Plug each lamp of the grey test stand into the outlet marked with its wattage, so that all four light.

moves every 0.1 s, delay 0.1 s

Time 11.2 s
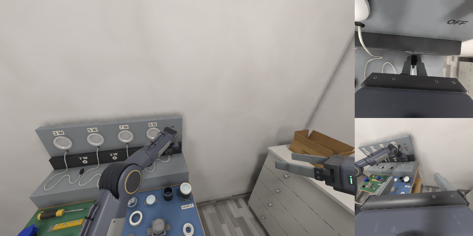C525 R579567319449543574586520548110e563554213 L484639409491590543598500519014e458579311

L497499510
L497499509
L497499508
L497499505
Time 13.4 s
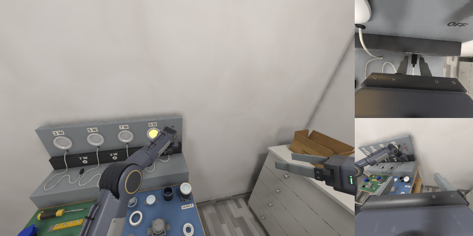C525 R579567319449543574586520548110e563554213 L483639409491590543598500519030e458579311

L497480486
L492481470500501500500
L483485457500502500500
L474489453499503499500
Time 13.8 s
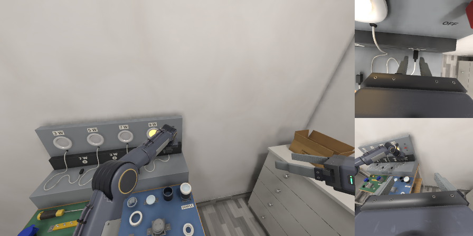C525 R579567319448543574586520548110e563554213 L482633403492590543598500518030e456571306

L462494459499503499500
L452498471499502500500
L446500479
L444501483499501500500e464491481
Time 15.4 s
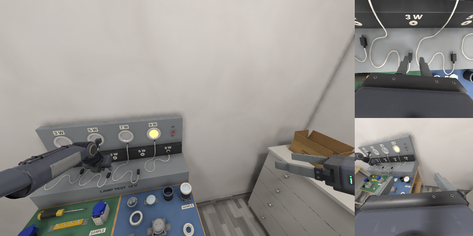C525 R579567319449543574586520548110e564554213 L403634369497591541600499509030e411553271

hold
hold
L500499499
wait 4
L501507500500500500492
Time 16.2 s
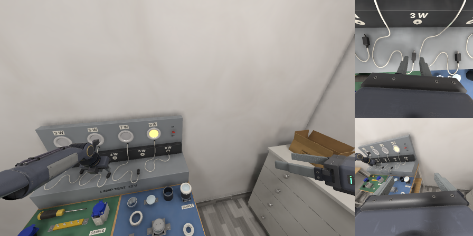C525 R579567319449543574586520548110e564554213 L401635368497591541600500509030e410553271

L501515502
L500521503
L500521503
L500519502
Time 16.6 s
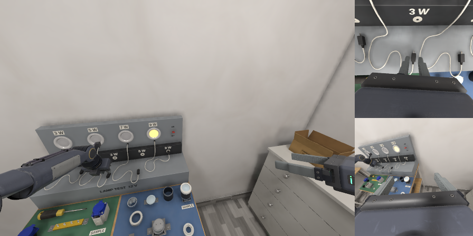C525 R579567319449543574586520548110e564554213 L402640369497591541600500508022e410555274

L500514501
L500507500
hold
hold
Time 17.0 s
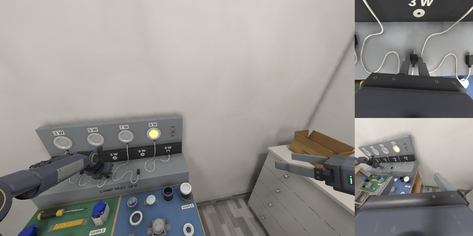C525 R579567319449543574586520548110e564554213 L402646370497591541600500509022e409557276

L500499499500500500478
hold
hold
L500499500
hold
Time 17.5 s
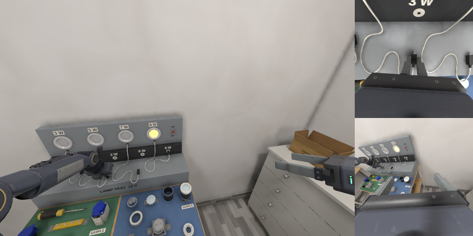C525 R579567319449543574586520548110e564554213 L401646370497591541600500509014e409557277

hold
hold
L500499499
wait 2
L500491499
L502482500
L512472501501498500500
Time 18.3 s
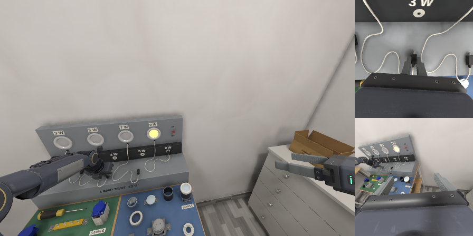C525 R579567319449543574586520548110e564554213 L401645370497591541600500509014e409556276

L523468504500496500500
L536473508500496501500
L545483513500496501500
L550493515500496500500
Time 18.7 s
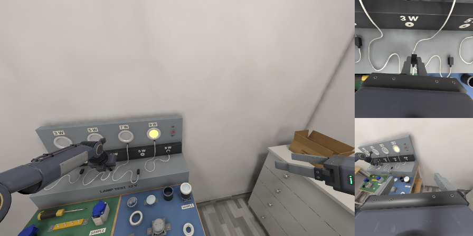C525 R579567319449543574586520548110e564554213 L410634372495591541599500513015e414553275

L551498517500497499500
L549501518500497500500
L544503520
L535507522501499500500
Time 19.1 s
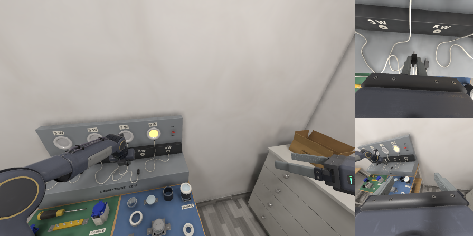C525 R579567319449543574586520547110e563554213 L431632379493591540598500518014e424553282

L524512524
L514513524
L509511522
L504507519
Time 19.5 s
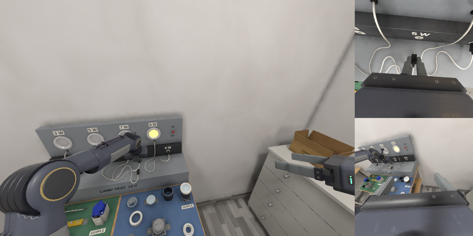C525 R579567319449543574586520547110e563554213 L442637389492591541598500519014e431559293

L499504514
L498501507
hold
hold
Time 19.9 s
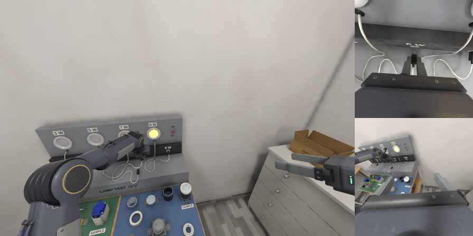C525 R579567319449543574586520548110e563554213 L443639396492591541598500519014e432563298

hold
L499499501499499500500
L498499503
L498499506
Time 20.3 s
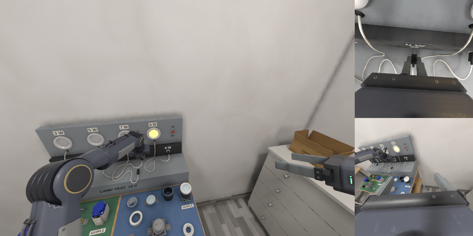C525 R579567319449543574586520548110e563554213 L443639396492591540598500519014e433563298

L498499506
L498499507
L498498507
L498499508
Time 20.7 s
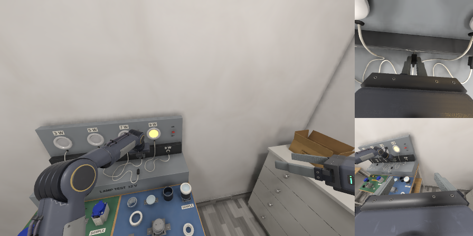C525 R579567319449543574586520548110e563554213 L442639399492591540598500519014e433566301

L498499509
L497499511
L497499512
L497499510
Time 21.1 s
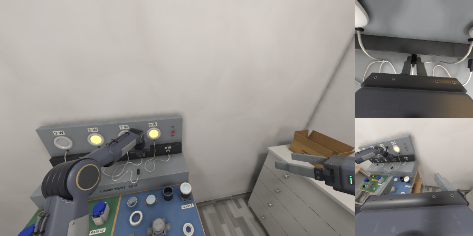C525 R579567319449543574586520548110e563554214 L442639401492592538598501519014e433568304

hold
L498499506
L499499502
L499499500
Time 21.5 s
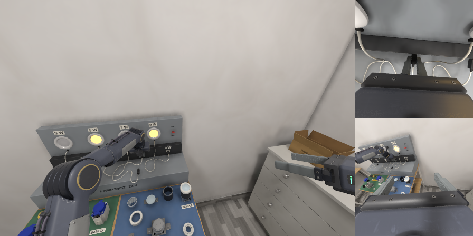C525 R579567319449543574586520548110e563554214 L442639401492592538598501519014e433569304

L500499498
L500499498
hold
hold
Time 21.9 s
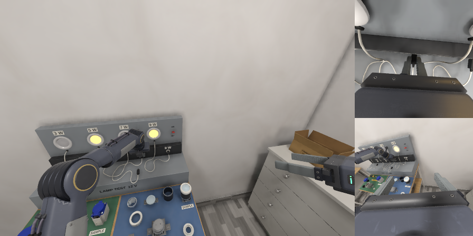C525 R579567319449543574586520548110e563554213 L442639400492591540598500519014e433567302

hold
hold
L500498497
hold
hold
L500498497500500499516
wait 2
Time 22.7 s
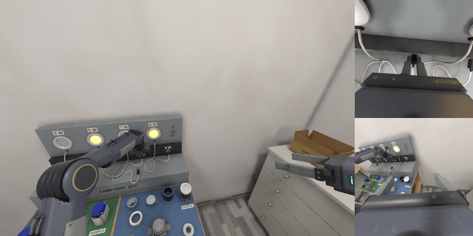C525 R579567319449543574586520548110e563554213 L442639400492591541598500519016e433567301

hold
hold
L499500499
L499495497
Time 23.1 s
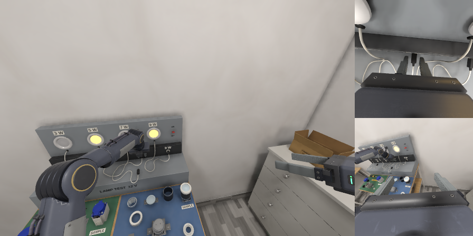C525 R579567319449543574586520548110e563554213 L442639400493591540598499519030e433566301

L500487496
L497482487e494489488
L491481472500499500500e488480475
L481484462500497500500e484475467
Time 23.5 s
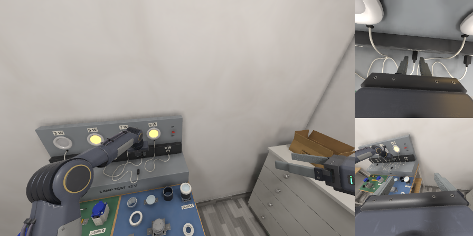C525 R579567319448543574586520548110e563554213 L441634396492591540598500519030e432564299

L471488459500497500500
L459494466499497500500
L450499477
L445500485500498500500
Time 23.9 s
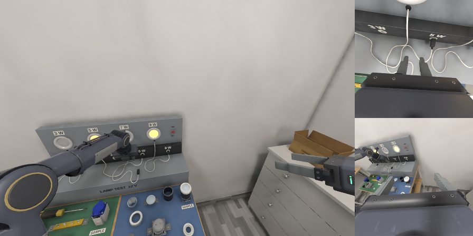C525 R579567319448543574586520548110e563554213 L428630382491591540597500524030e424555285

L444500489
L443500488500498500500
L444500488
L445500489500498501500
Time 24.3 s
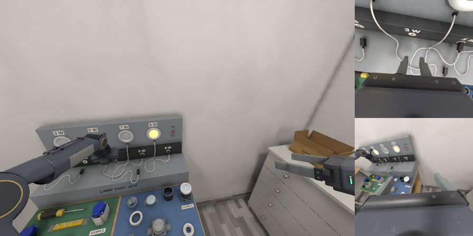C525 R579567319448543574586520548110e564554213 L404631377490591540597499526030e416555279

L443500489
L444501488500498500500
L444500488500498500500
L447502493
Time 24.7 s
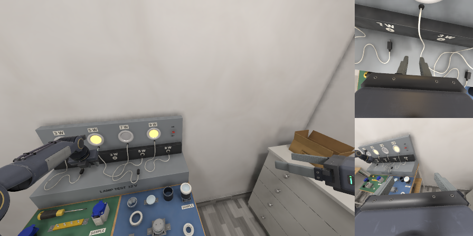C525 R579567319449543574586520548110e564554213 L381631372489591539596500528030e408557276

L450506500500498500500
L459508505
L471508508
L484505506500499501500
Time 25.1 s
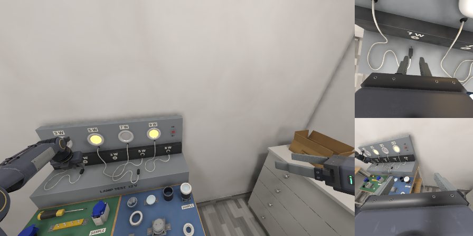C525 R579567319449543574586520548110e564554213 L362634373489591539595499530030e401563279

hold
hold
hold
L500499500
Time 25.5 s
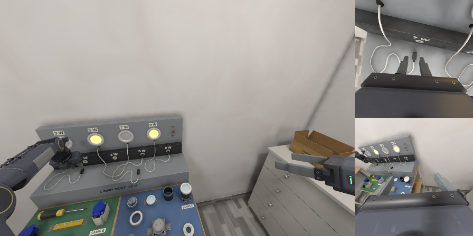C525 R579567319449543574586520548110e564554213 L359635374488591539595500531030e399566282

hold
hold
L500506500
L500514502
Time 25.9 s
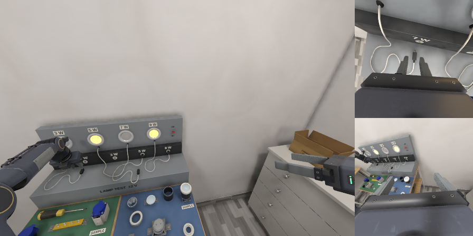C525 R579567319449543574586520548110e564554213 L359635374487591539595500531030e399566282

L500522503500501500500
L500523503
L500520503
L500514502
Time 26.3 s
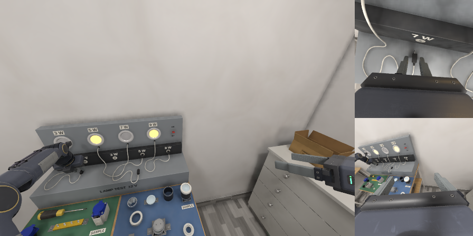C525 R579567319449543574586520548110e564554213 L359644376488591539595500530030e398569284

L500507501
hold
hold
L501498499500500500470
hold
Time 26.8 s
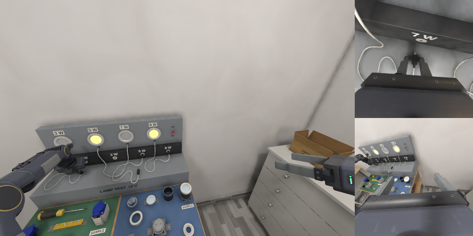C525 R579567319449543574586520548110e564554213 L359647376488591539595500530030e397571285

hold
hold
hold
hold
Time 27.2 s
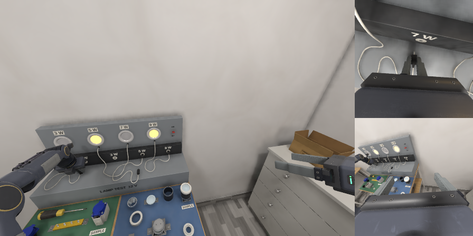C525 R579567319449543574586520548110e564554213 L359647376488591539595500530014e398571285

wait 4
L501499500
hold
L501500500
hold
hold
L501492497
L503483493
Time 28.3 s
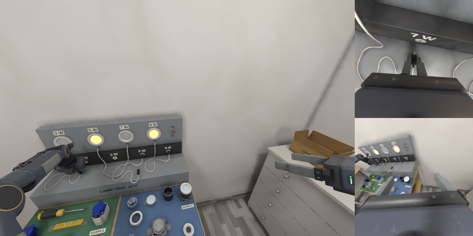C525 R579567319449543574586520548110e564554213 L359647376488591539595500530014e398571286

L510474486501501500500
L519471482501503500500
L533472484500504500500
L545479491500505500500
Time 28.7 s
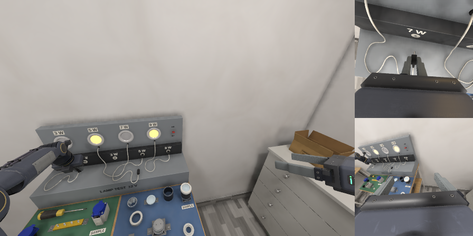C525 R579567319449543574586520548110e564554213 L365636371489591540596500527014e400564279

L551489500500505500500
L553497507500504500500
L553501511500504500500
L548503514500503500500
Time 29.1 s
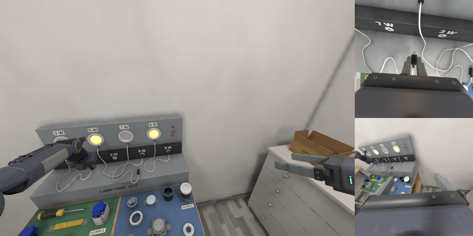C525 R579567319449543574586520548110e564554213 L386633372491591541598500521014e407557275

L537507518500502499500
L527512523
L515513524
L509512522
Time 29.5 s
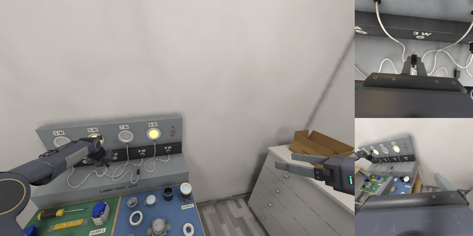C525 R579567319449543574586520548110e563554213 L400636380493591540598500519014e412558281

L504507518
L500504514e498511512
L498500507
hold
